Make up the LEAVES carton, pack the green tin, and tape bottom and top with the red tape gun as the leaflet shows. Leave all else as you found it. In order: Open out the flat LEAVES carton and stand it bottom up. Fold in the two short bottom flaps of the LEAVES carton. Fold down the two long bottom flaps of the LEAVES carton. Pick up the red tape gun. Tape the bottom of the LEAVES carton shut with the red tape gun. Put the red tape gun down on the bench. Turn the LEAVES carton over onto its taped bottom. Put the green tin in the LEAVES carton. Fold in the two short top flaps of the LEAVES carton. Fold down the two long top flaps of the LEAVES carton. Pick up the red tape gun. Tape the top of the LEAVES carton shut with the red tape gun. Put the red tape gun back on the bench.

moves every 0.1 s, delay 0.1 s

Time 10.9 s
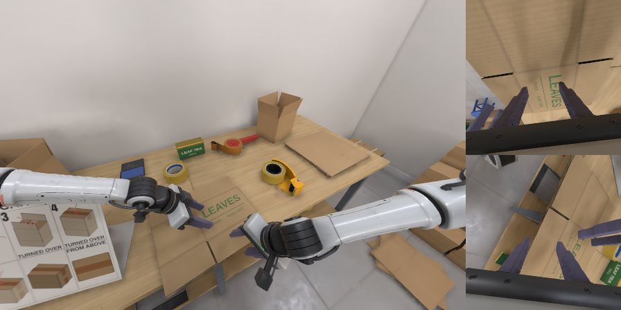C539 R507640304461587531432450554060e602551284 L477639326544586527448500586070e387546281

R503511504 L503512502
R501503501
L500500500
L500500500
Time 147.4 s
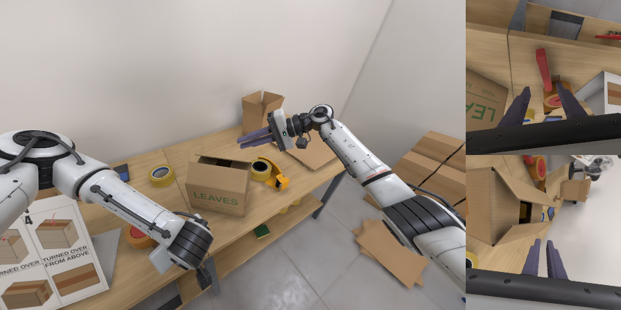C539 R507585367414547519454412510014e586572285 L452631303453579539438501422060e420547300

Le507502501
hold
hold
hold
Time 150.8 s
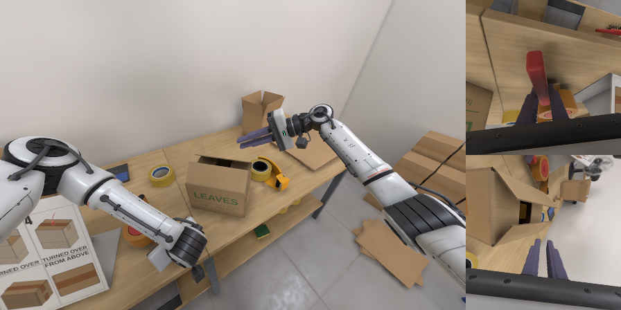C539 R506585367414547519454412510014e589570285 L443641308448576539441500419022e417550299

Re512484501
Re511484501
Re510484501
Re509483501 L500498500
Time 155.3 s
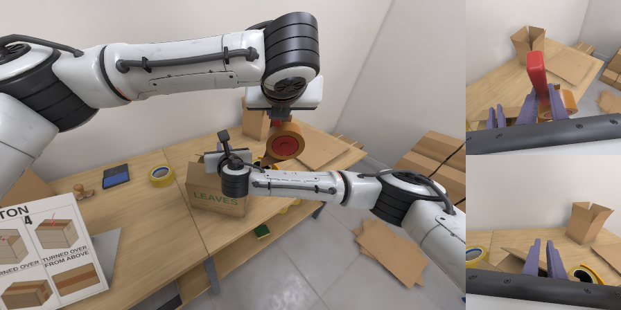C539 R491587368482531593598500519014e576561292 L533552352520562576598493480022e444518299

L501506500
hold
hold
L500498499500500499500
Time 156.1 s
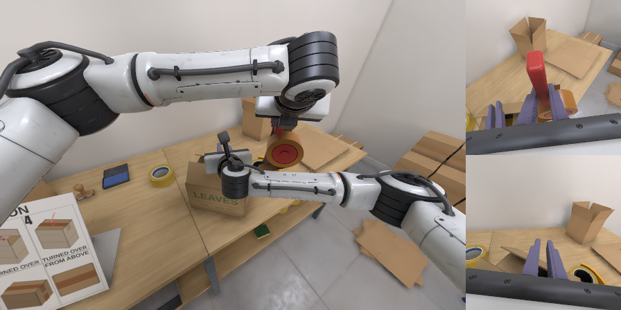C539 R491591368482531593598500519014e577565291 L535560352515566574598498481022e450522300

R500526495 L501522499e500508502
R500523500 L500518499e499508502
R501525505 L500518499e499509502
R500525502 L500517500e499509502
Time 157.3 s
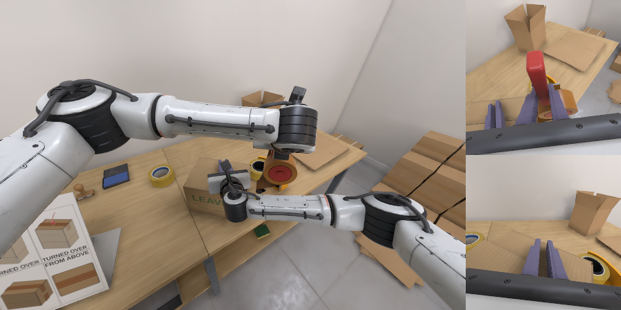C539 R491608368482529594598500519014e575573288 L535577352515566574598498482022e450528302

hold
L499498501
hold
hold
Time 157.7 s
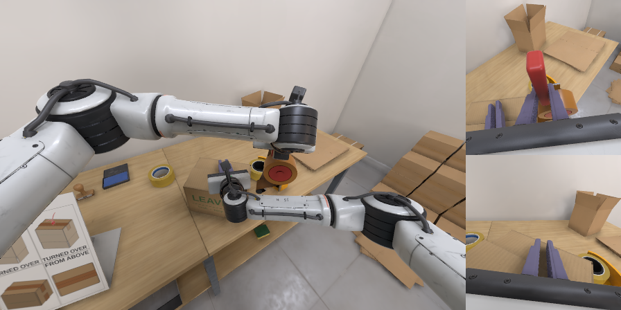C539 R491608368482529594598500519014e575573288 L535577352515566574598498482022e449528302

hold
L490502494501502502500
L482505489501503505500
L482504492
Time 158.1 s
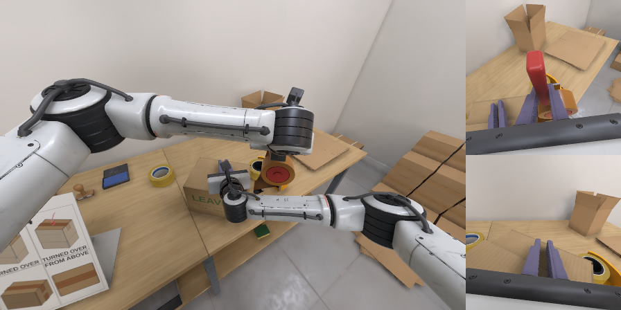C539 R491608368482529594598500519014e575573288 L531578350514566574598502479022e446528302

L488501499500500501500
L491500502
L490498503
L490491503
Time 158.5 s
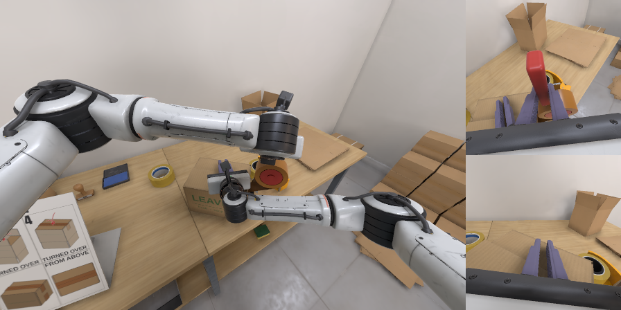C539 R491608368482529594598500519014e575573288 L527578349516566574598500479022e442528302

L491483503
L491479503
L491479504e501484497
L491480504e501482496
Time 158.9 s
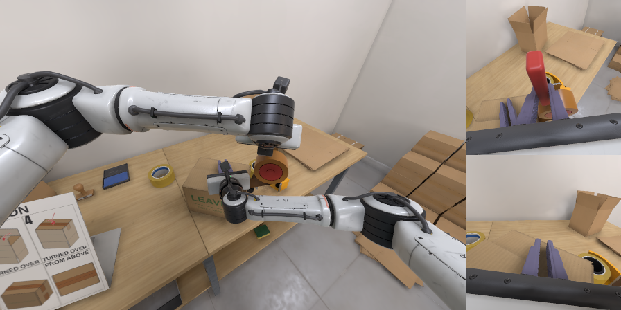C539 R490608367481529594598500519014e575573288 L526571349517566573598499478022e439526302

L492479504
L492479503501499504500
L491479504501499503500
L493481503501500501500
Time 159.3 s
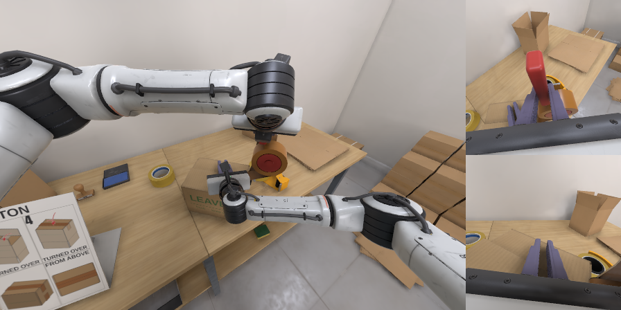C539 R490608367481529594598500520014e575573288 L524563350516566573598500479022e438521300

L492481503501500500500
L487487504500500498500
L485493504499500494500
L483499505499500494500
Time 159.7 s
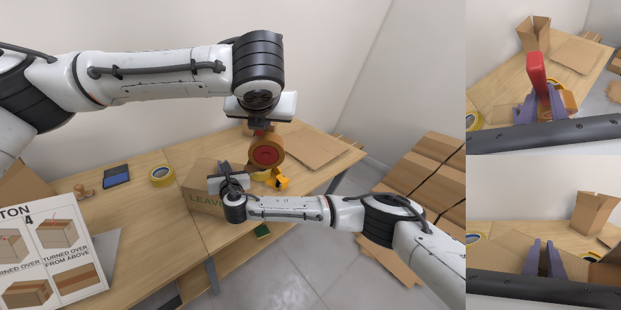C539 R490608367481529594598500520014e575573288 L518556351519565573598495479022e431520299

L485502504499500494500
L488506503499499495500
L489509503499499496500
L490511503499500496500
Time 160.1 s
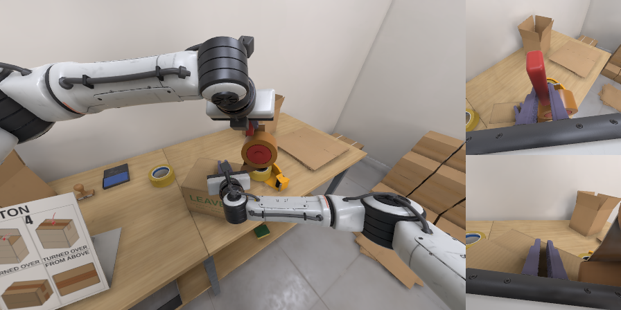C539 R490608367481529594598500520014e575573288 L513558352523565573597489479022e424523299

L489512504498500496500e484507497
L490510504499500497500
L491505503499500497500
L491504502499500497500
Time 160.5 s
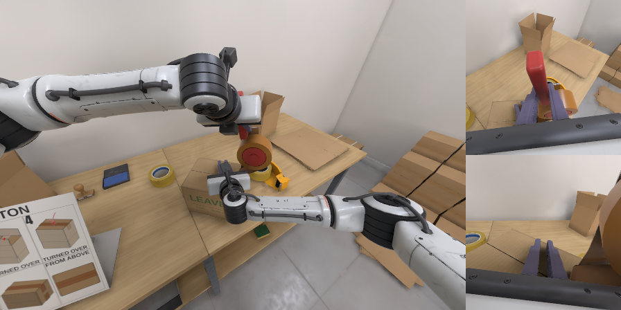C539 R490608367481529594598500520014e575573288 L508561354528564572596482479022e416526297

L491505503499500497500
hold
hold
hold
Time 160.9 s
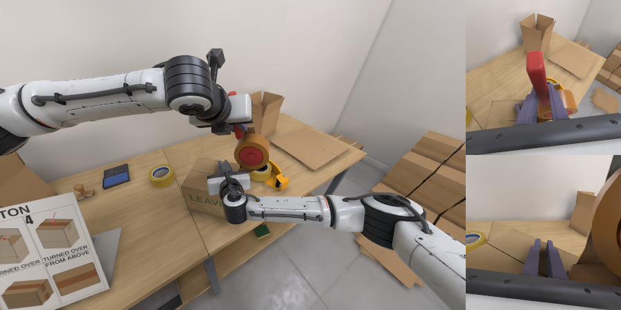C539 R490608367481529594598500520014e575573288 L506561354530563571595478479022e412528296

R501498500 L497505502499500500500
R501489496 L494505502499500499500
R498487480497501500500 L494505502499500499500
R495495460496501500500 L495504501500500499500
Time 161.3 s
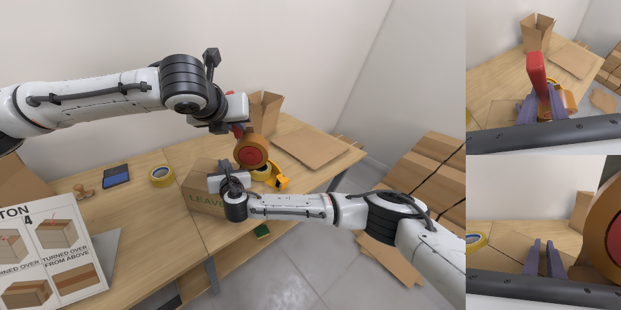C539 R491605365482531593598500519014e576572288 L505561354531563571595476479022e411528295

R495500452496501499500 L495504501
R496501452496502499500 L495504502499500500500
R496503458496502499500e492506499 L494505502499500499500
R497507466497501499500e492505499 L492505502499500499500
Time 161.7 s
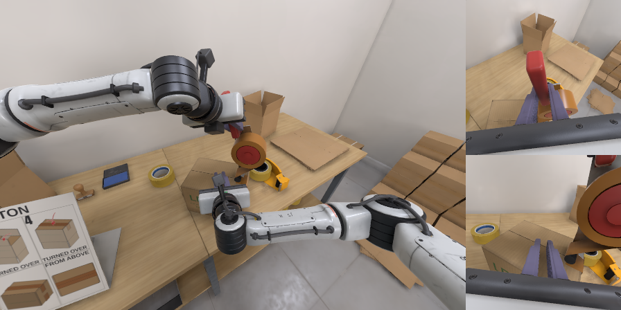C539 R489605343484538591598500517014e574574287 L503561355533563570594473479022e407530294

R500512480 L490505502499500499500
R502514492 L490505502499500498500
R502510498 L493504502
hold
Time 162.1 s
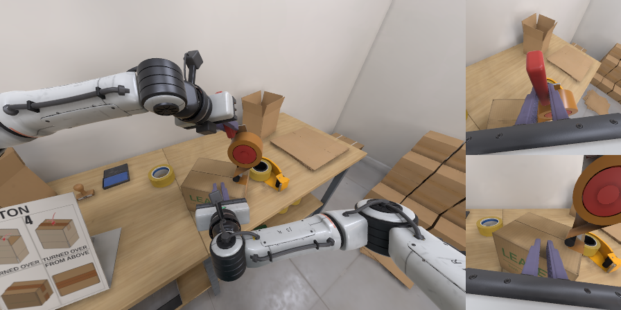C539 R489608337484537591599500517014e574577287 L499561355536562570593469479022e403532292

L499504501
hold
L498504501
L489505503499500499500
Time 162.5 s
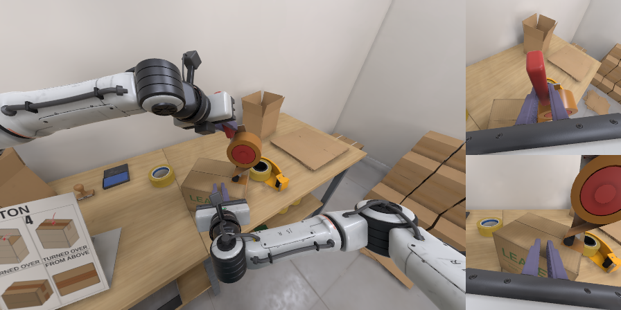C539 R489608337484537592599500517014e574577287 L499561356536562570593470479022e402532292

L478505506499501497500
L471506507499501496500
L470506507498501496500e474507481
L469507508498500496500e476505480
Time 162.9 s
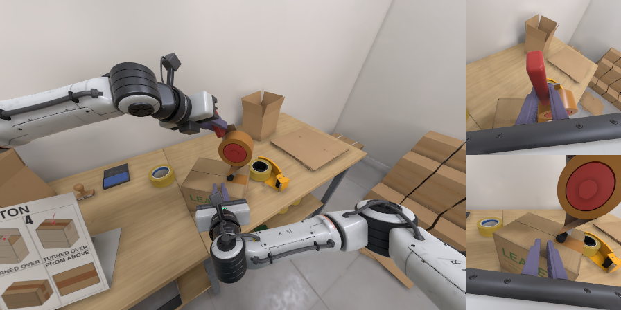C539 R489608337484537592599500517014e574577287 L490562357541560568590463478022e394535287

L467507509498500496500
L466508508498500495500
L466508509498499495500
L467507509498499496500
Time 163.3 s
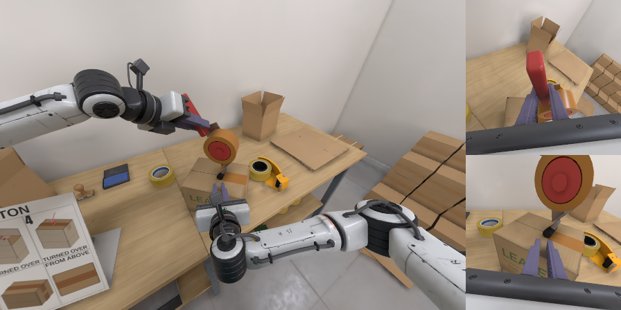C539 R489608337484537592599500517014e574577287 L476563360548557567586453479022e383538277

L467507509498500496500
L467508509498500495500
L466508509498500495500
L467508509498499496500
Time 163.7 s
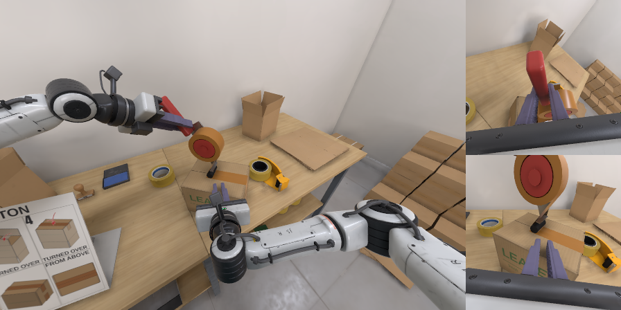C539 R489608337484537592599500517014e574577287 L462565363553554565580444480022e376542267

L467508509499499496500
L467509509499500495500
L467510509498500495500
L467509509498499496500
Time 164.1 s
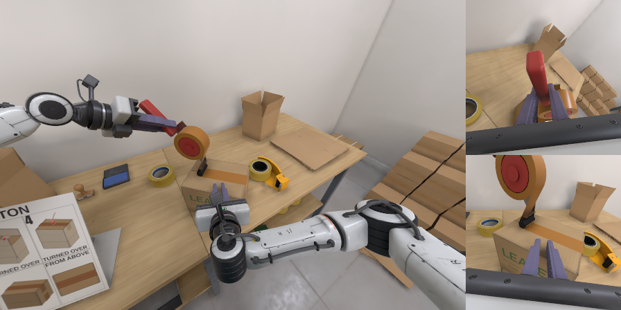C539 R489608337484537592599500517014e574577287 L448567367559549564574435482022e372544260

L468509509498499496500e497501494
L471509509499500496500e498502495
L473508508499500497500e499501498
L477507506499500498500e500502500
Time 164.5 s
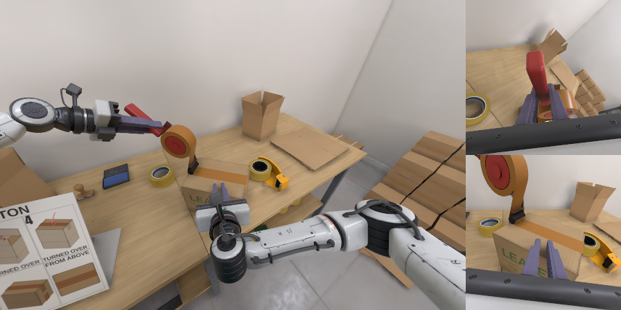C539 R489608337484537592599500517014e574577286 L434571370564544562566427484022e370546256

L480507506499499498500
L485506506499499497500
L487506505500499495500
L492512502499500495500
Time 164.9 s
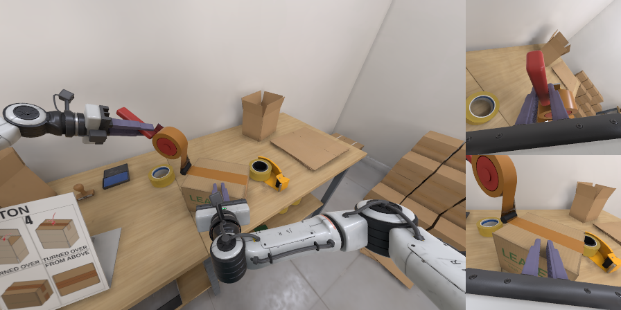C539 R489608337484537592599500517014e574577286 L426574372565543562564425485022e370548256

L496516501499500496500
L503515500499500496500
L507514499499499496500
L510514498
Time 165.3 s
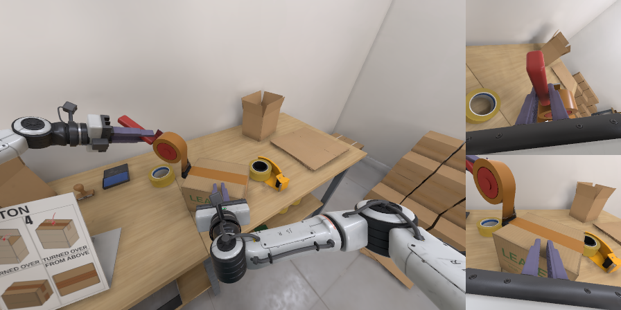C539 R489608337484537592599500517014e574577286 L426581372567541562561422486022e371550256

L511514497
L512516497499501497500
L513517497
L514507497500501501500
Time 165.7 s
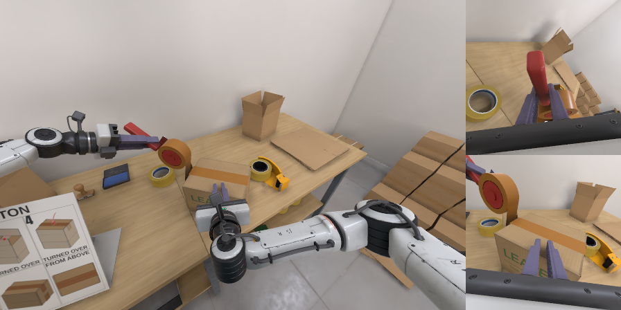C539 R489608337484537592599500517014e574577286 L429588371566542563562423486022e371552256

L518495496501501506500
L519488495501501507500
L519488495501501507500
L518488495501501507500
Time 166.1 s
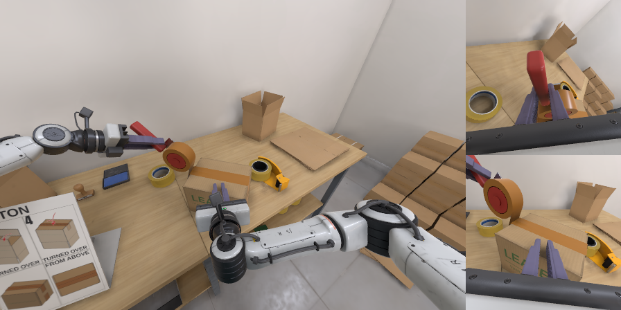C539 R489608337484537592599500517014e574577286 L434586370560548564572433483022e370550256

L515488496501500506500
L498489500500500502500
R501506499 L481489505
R501497497 L476488507500500498500e498495497
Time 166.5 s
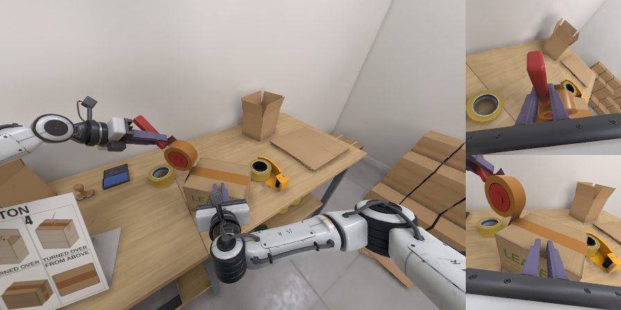C539 R489608337484537592599500517014e573577286 L436582369555553564578440482022e370547257

R501486496 L484484505
R501476496 L489480503
R501476495 L491482502
R500485497 L494489501
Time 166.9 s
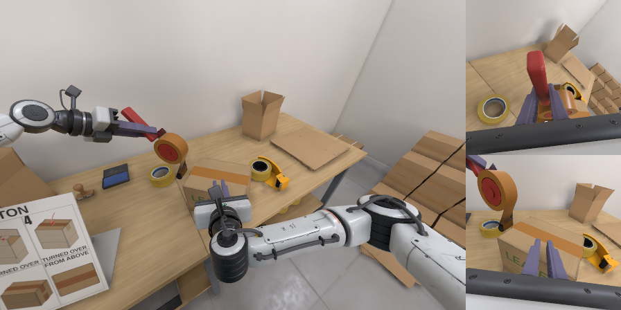C539 R489600335484539591599500517014e574574288 L428574371556553564578440482022e370544256

hold
L500498500
hold
L500497499
L500487499
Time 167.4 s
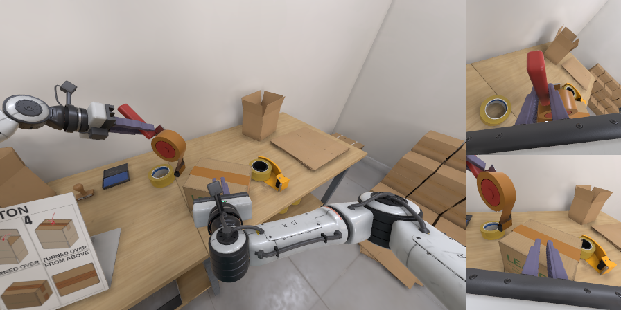C539 R489599334484539591599500517014e574573288 L427573371556553564578440482022e370544256

L500475500
L501465500
L501462500
L500466500
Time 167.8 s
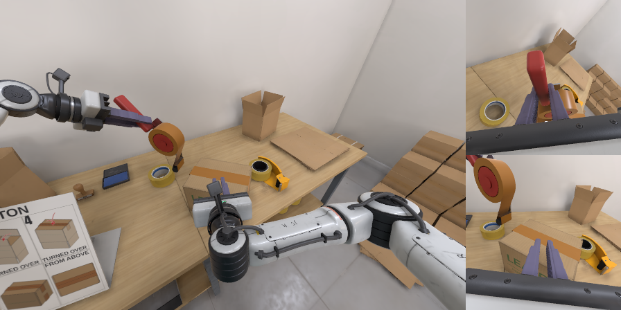C539 R489599334484539591599500517014e574573288 L427562371556553564578440482022e371542257

L500475500
L500486500
hold
hold
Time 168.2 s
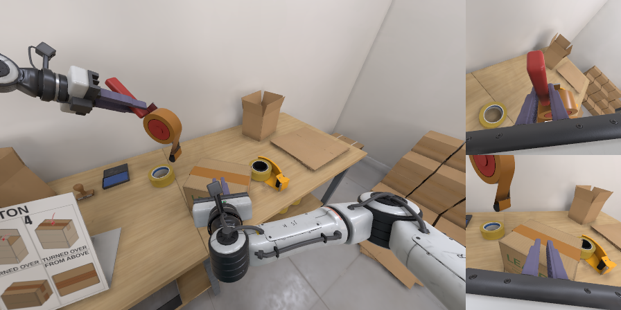C539 R489599334484539591599500517014e574573288 L427554371556553564578440482022e371540259

L500499499
hold
hold
L501499499
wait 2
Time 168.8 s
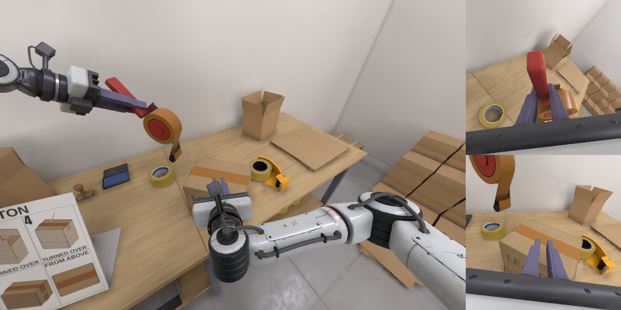C539 R489599334484539591599500517014e574573288 L428554371556553564578440482022e371540258

L500499499
hold
B498500496
B491500483
B482501466
R502499498 L503497498 B474501451
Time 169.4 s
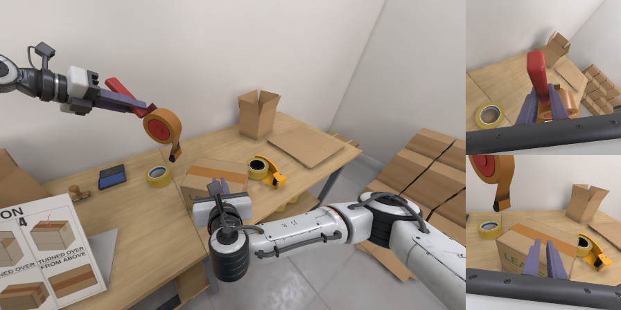C539 R489599334484539591599500517014e573573289 L428554371556553564578440482022e371540257

B469501441
L502498500 B466502436
R501499500 B466502436
B469502442
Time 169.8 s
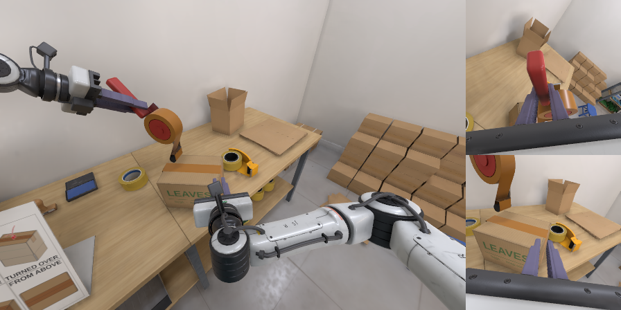C539 R490599334484539591599500517014e574573288 L428554371556553564578440482022e371540259

R500500500 B475501453
B483501468
L498499500 B493500485
R498500501 L497500499 B503500495
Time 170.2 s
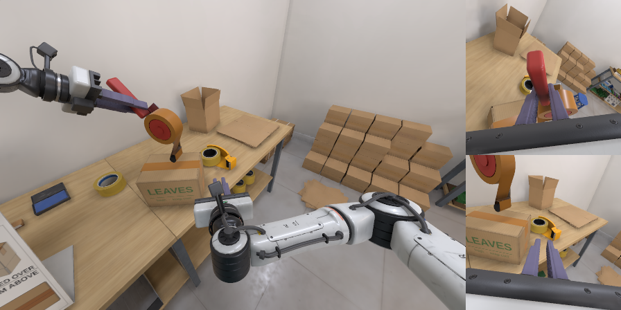C539 R490599335484539591599500517014e574573289 L428553372555553565578440482022e371540259

B513500494
B522500487
B531499480
L502499502 B539499474
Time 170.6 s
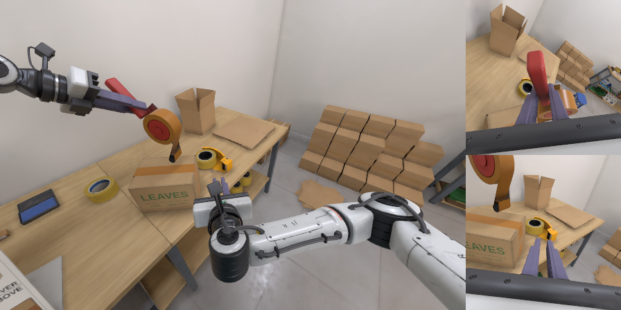C539 R490599335484539591599500517014e573573287 L428554371556552565578440482022e371540256

B546499469
L501499501 B553499466
R501501500 B559498462
B563497459
